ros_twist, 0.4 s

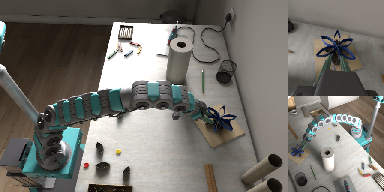R 836 89 90, 69 10 -72, 14 -99 0, 25. Camera 568 -392 895, -3 59 -81, 100 5 0

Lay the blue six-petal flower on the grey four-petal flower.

twist: {linear: {x: 0.010, y: 0.003, z: -0.037}, angular: {x: 0.00, y: 0.00, z: 0.00}}
gripper: {position: 0.025}
